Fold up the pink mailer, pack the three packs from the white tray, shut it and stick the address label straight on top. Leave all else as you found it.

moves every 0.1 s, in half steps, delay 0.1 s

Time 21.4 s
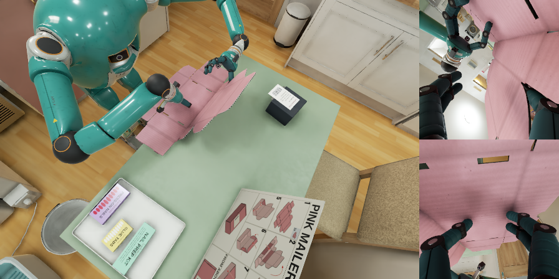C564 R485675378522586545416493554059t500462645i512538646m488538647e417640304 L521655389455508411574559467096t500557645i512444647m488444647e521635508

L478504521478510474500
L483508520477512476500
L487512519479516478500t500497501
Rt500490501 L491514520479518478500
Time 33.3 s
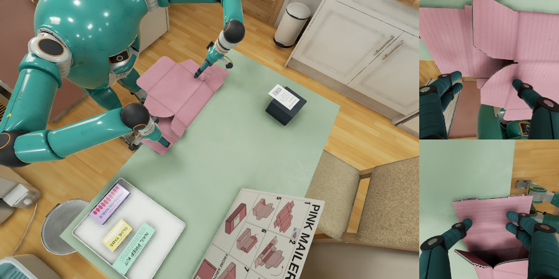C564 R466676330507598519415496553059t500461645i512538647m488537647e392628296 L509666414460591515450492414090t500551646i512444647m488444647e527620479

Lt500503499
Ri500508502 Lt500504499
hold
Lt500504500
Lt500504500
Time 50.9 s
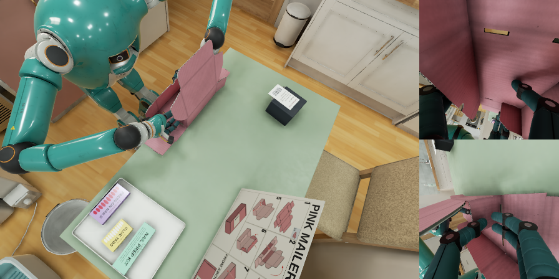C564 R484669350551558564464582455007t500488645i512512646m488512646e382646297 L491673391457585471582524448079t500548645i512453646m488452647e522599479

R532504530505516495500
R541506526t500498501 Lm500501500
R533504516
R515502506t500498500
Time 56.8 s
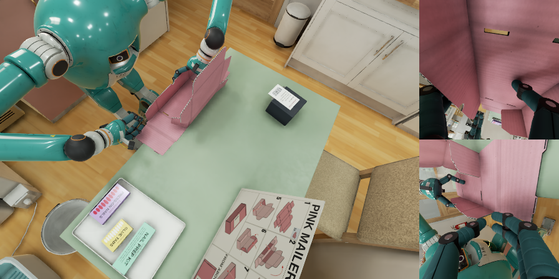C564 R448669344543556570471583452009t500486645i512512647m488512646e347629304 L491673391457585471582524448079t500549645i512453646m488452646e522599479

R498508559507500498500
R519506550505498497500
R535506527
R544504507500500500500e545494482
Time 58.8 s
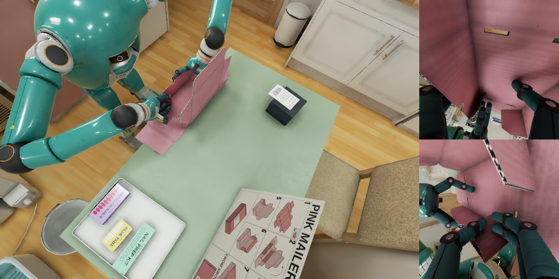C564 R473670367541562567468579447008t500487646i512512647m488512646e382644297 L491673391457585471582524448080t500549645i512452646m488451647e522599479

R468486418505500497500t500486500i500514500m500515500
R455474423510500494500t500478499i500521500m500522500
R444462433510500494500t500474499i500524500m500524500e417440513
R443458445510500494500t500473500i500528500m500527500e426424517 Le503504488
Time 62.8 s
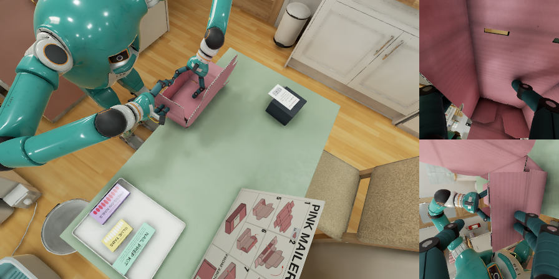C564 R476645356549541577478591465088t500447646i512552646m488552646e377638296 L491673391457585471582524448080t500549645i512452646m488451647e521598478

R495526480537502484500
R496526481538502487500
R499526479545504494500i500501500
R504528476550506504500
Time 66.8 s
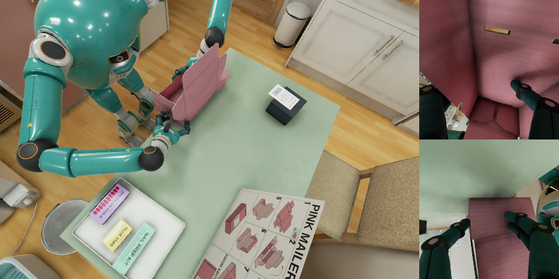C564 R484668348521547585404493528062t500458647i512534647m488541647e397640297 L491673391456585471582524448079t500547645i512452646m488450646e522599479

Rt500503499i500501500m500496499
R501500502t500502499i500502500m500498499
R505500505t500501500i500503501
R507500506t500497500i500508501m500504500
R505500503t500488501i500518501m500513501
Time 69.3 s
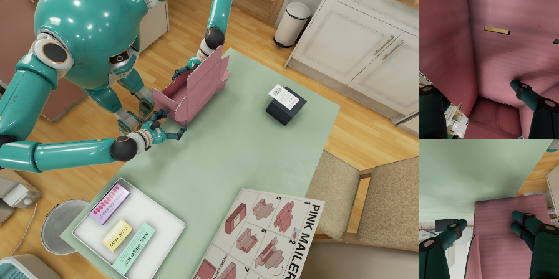C564 R481668345555550567424497565078t500452646i512547646m488546647e378632296 L491673391456585471582524448079t500547645i512452646m488450646e522599479

R484490500476526461500t500513499i500491500m500490500
R487490503476514453500i500492500
R493492502480504456500t500496500i500502500m500504500
R498496501485500461500m500508500e474532504 Le504508493
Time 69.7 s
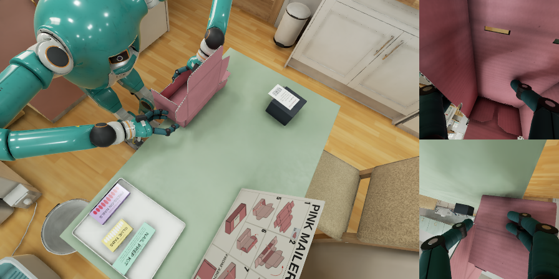C564 R478665345578539549439529574057t500463645i512539646m488537646e363623299 L491673391456585471582524448079t500547645i512452646m488450646e522599479

R499494504487496462500m500510500
R499494506484490457500m500508500
R497494503481486452500m500507500
R498494501481482450500t500499500
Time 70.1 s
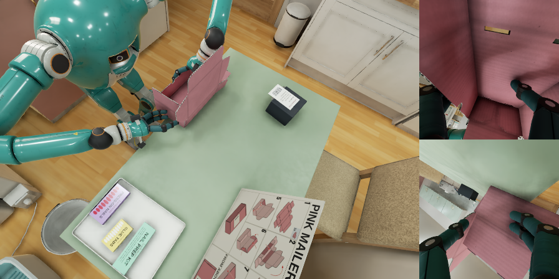C564 R477663346584519550448555566072t500455646i512544646m488544646e357636300 L491673391456585471582524448079t500547645i512452646m488450646e522598479

R497494503481480452500t500499500i500501500m500505500e495622530
R498494508480476454500m500503500
R498494510478474456500
R497494512475472459500m500501500
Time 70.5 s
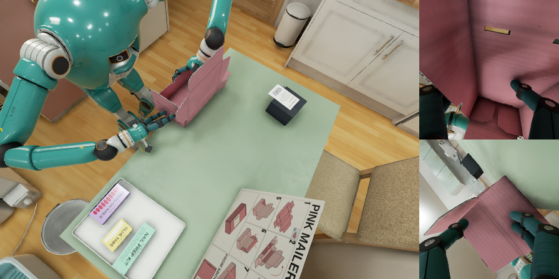C564 R476661348576496565465582545075t500454646i512544646m488548646e357667307 L491673391457585471582524448079t500547645i512452646m488450646e522599479

R497494514470472462500i500499500
R494494515468474463500i500499500m500498500
R490496516466478463500i500500501m500497501
R488496518464486460500i500501500m500497501
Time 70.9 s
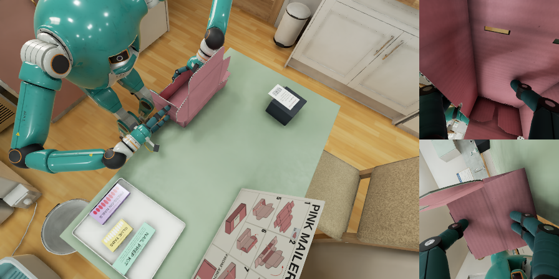C564 R474659351560494579485597518074t500454646i512544647m488546646e365674309 L491673391456585471582524448079t500547645i512452646m488450646e522598479

R488498516468492463500i500501500m500497501
R492500508480496479500
Rm500499500
Ri500499500
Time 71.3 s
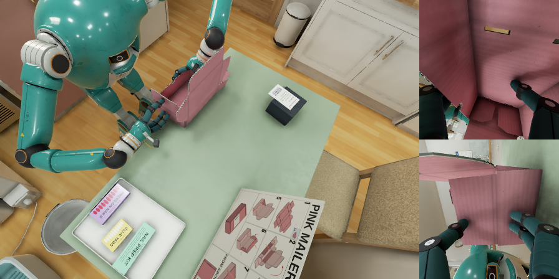C564 R472659353557497582502600503073t500454646i512545647m488544647e366676310 L491673391456585471582524448079t500547645i512452646m488450646e522598479

R502500500
R502500500498500501500
R505498505486500509500
R508496510475500519500m500501500
R510496511470500522500
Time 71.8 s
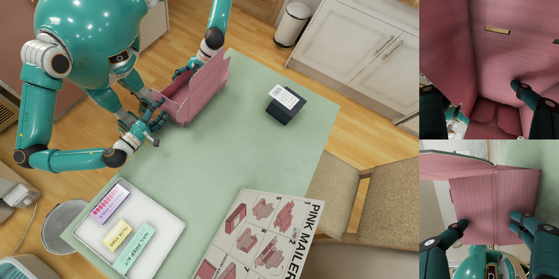C564 R472659354556502582499600498073t500454646i512544647m488543647e366673308 L491673391457585471582524448079t500547645i512452646m488450646e522599479

R510498511468500523500t500501500
R511500513468500523500
R511502513468500521500
R509506513468502521500
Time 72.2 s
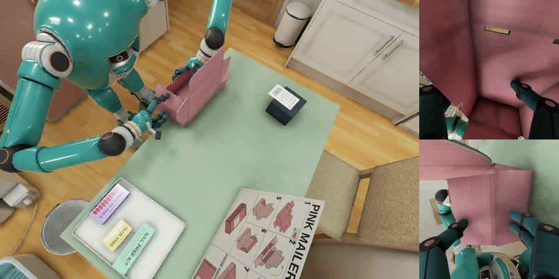C564 R474659356554530579483595475073t500454645i512544647m488544647e370655300 L491673391456585471582524448079t500547645i512452646m488450646e522598479

R509508513468502523500
R509510513468500523500t500502500
R509512513468500523500
R510514511468500523500t500503500
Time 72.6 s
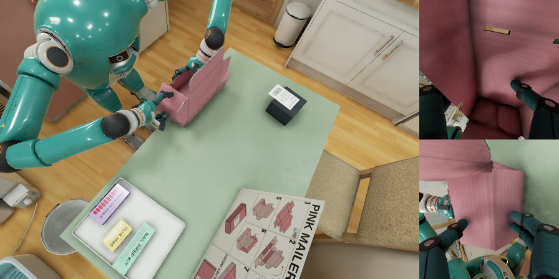C564 R475661359546559567467581451074t500453645i512544647m488544647e381640296 L491673391456585471582524448079t500547645i512452646m488450646e522598479

R512514511468500523500
R510516511468500523500
R508516510471500520500t500503500
R507510506483500512500
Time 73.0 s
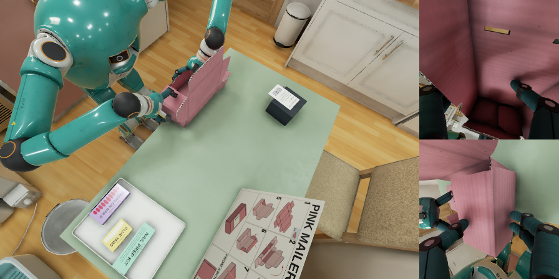C564 R477664361536577552456563436072t500455645i512544647m488544647e392637296 L491673391457585471582524448079t500547645i512452646m488450646e522599479

hold
Rt500500501
Rt500499501
R502502500498500501500t500501501
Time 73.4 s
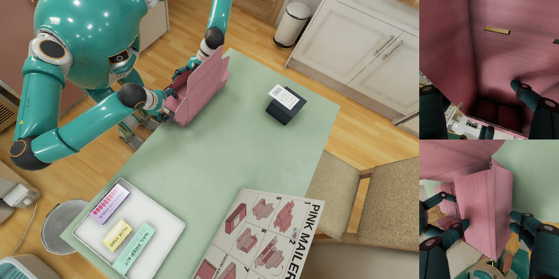C564 R477665361532583546453556432071t500457645i512544647m488544647e397636297 L491673391457585471582524448079t500547645i512452646m488450646e522599479

R504504501490500508500t500505500i500497500m500497500
R505506503482500514500t500507499i500495499m500496499
R505508503475500519500i500496500
R505510503472500520500t500506500i500495500m500495500
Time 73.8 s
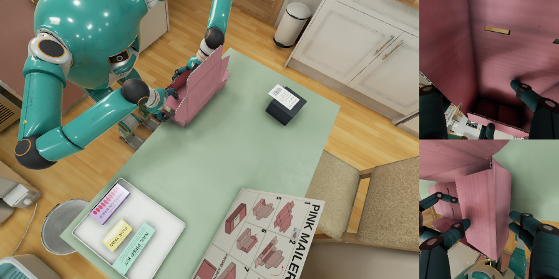C564 R477666361528587540451549428066t500459646i512542647m488542647e401634298 L491673391457585471582524448079t500547645i512452646m488450646e522598479

R504508501473500518500t500506500i500495500m500495500
R502508500475500517500t500506500i500495500m500495500
R500508498478500515500t500506500i500495500m500495500
R500506498483500512500t500506500i500495500m500495500
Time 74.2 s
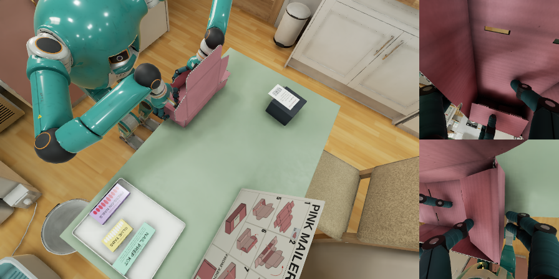C564 R477667361516596522446527421055t500465645i512537646m488537646e414631302 L491673391456585471582524448079t500547645i512452646m488450646e522599478

R500506498485500511500t500506500i500496500m500496500
R500506498485500511500t500506499i500496499m500496499
R500506498483500512500t500506499i500496499m500496499
R500506498483500512500i500496500m500496500
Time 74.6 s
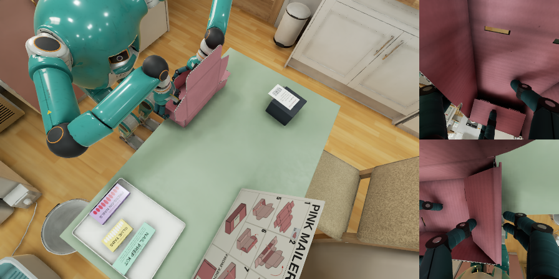C564 R477668361507599511444513418046t500469645i512532646m488532646e421629305 L491673391456585471582524448079t500547645i512452646m488450646e522599479

R499510496490500508500t500505499i500497500m500497500
R499512496495500505500t500505499i500497500m500497500
R498516493495500503500t500505499i500497500m500497500
R499514496495500503500
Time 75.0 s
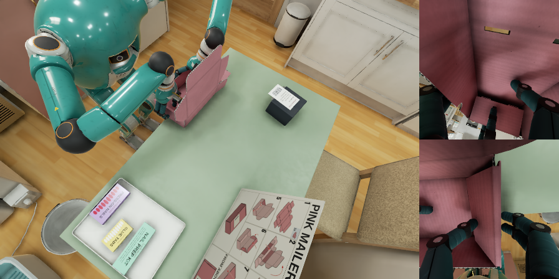C564 R477670360501600502443502418039t500472645i512528646m488528646e425628307 L491673391456585471582524448079t500547645i512452646m488450646e522599479

R500510498t500504500i500498500m500498500
Rt500504500i500498500m500498500
R499508496i500498500m500498500
R498512493t500503500i500498500m500498500
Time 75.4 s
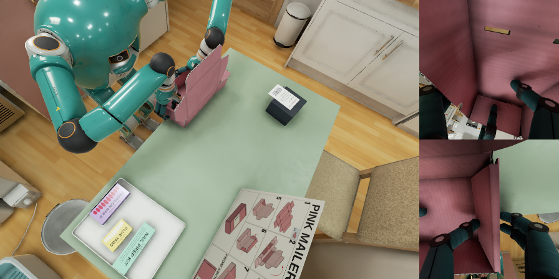C564 R476671360500600500443500418032t500476644i512525646m488526646e426628307 L491673391456585471582524448079t500547645i512452646m488450646e522599478

R498512493t500503500i500498500m500498500
R498510493502500500500t500504500i500497500m500497500
R498508493507500498500t500504500i500497500m500497500
R498504493510500494500t500506499i500496499m500496499
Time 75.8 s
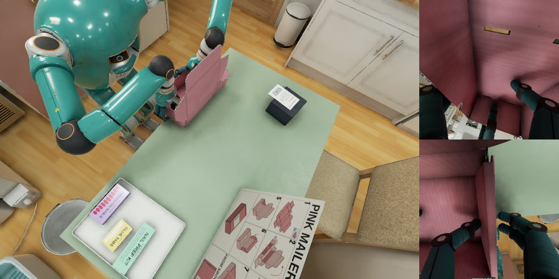C564 R476673359501600501443501418027t500478644i512522646m488523646e423629306 L491673391456585471582524448079t500547645i512452646m488450646e522599478

R498504493510500494500t500507498i500495499m500495499
R499502494507500496500t500509498i500495499m500495499
R499502494507500496500t500510497i500496499m500496499e482500491
R497502495507500496500t500511497i500496499m500496499
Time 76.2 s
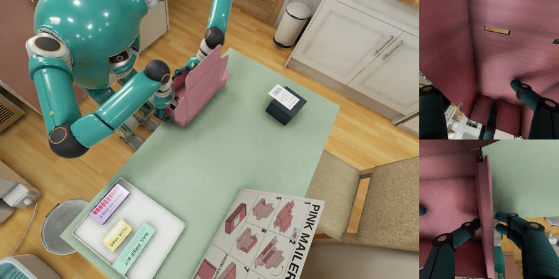C564 R475673359505600507444508418023t500478645i512518645m488518645e420630304 L491673391456585471582524448079t500547645i512452646m488450646e522599478

R498500493509500496500t500512496i500496499m500496499
R498500493507500496500t500513496i500496499m500496499
Rt500514495i500496499m500496499
Rt500515495i500496499m500496499
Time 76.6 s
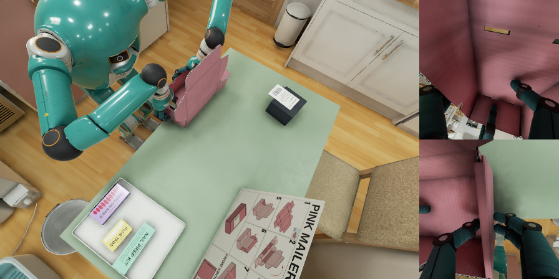C564 R475673359509599512444515418018t500480645i512515644m488515644e416631303 L491673391456585471582524448079t500547645i512452646m488450646e522599478

Rt500516494i500495499m500495499
Rt500517494i500494499
Ri500494498m500494498
Rt500517493i500493498m500493498
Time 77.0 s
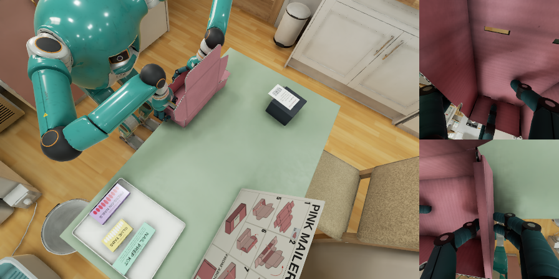C564 R475673358509599513444515418015t500482645i512514645m488514644e416631302 L491673391456585471582524448079t500547645i512452646m488450646e522599478

Rt500518493i500491497m500491497
Rt500519492i500490497m500491497
Rt500519492m500490497
Rt500519492i500489496m500489497
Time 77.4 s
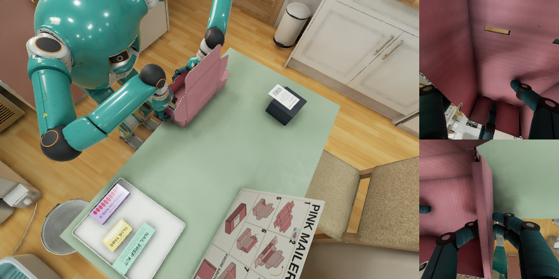C564 R475673358509599512444515418010t500485644i512512644m488512644e416631302 L491673391456585471582524448079t500547645i512452646m488450646e522599478

Rt500516493i500488495m500488496
Rt500517492i500487495m500488495
R502498499t500518491m500487494
Ri500487494 L497510505
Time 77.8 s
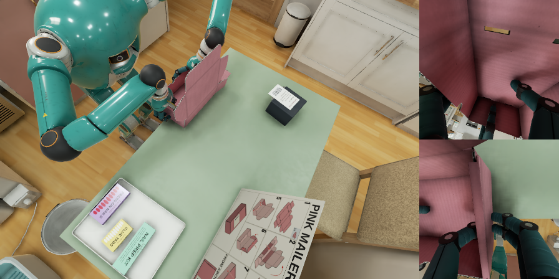C564 R475673358509599512444515418004t500489644i512510644m488510644e416631302 L491673391456585471582524448079t500547645i512452646m488450646e522599479

R502502499498500501500i500486494 L497486505t500505501i500499500m500500501
R502502500495500503500 L494458507t500506500i500496500m500497500
L495426503t500506500i500494500m500495500
R500502500 L494418501500502500500t500493500i500507500m500506500
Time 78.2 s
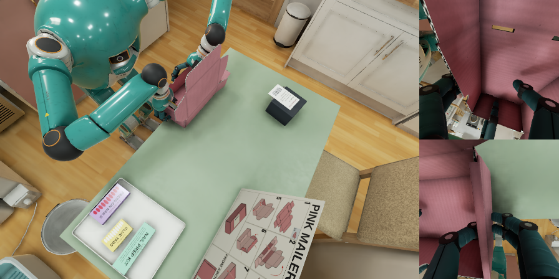C564 R475673358507599510444512418004t500489644i512510644m488510644e417630303 L490667392455585473582527449085t500552645i512450646m488449647e521597479

L491428494498510491500t500485500i500512500m500511500
R500502500 L487446487496518483500t500486500
L483468477494526474500i500512500m500511500
R502502499 L480484471491532469500i500512500m500512500
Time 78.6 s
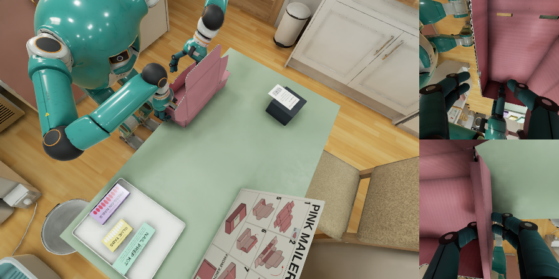C564 R475673358507599510444513418004t500489644i512510644m488510644e417630303 L488653391461588475578518441064t500540645i512460647m488458647e518591480

R505502495500498502500 L478490470492534467500t500495500i500512500m500512500
R510502492500494502500 L476490472490534465500t500489500i500512500m500512500
R514502491500494500500 L478490472490534465500t500488500i500512500m500513500e487484460
R514502491500494500500 L478490472490534465500t500488500i500512500m500513500e493496461
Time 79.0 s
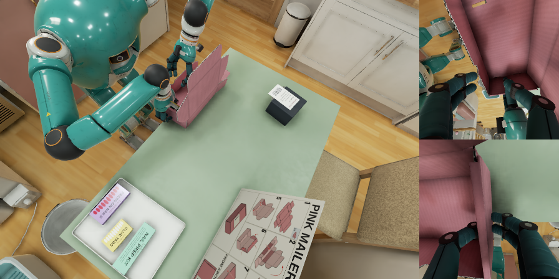C564 R477673357506599510446512417004t500489644i512510644m488510644e418630303 L484651384478595476562495422043t500533646i512474647m488472647e515585471

R513502489500494500500 L478490470490534465500t500488500i500511500m500512500e493498461
R513502491500492500500 L478490470490534465500t500488500i500505500m500506500e493500459
R513502489500494500500 L480492472490534465500t500495500i500504500m500505500e491498463
R513502491500494500500 L483496475490534465500t500495500e488494466
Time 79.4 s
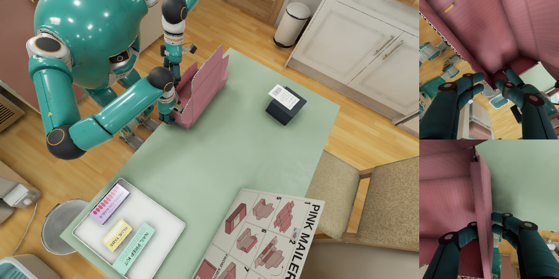C564 R480673355506599510451512414004t500489644i512510644m488510644e419631304 L480649378497596473536476410017t500518646i512484647m488484647e513584462

L485498476490534465500t500497499i500504499m500504499e493502468
L489500477490534465500t500499500i500501500m500501500e493502471
L491502477490532467500t500499500
Rt500517492m500486494 L489502479490534465500
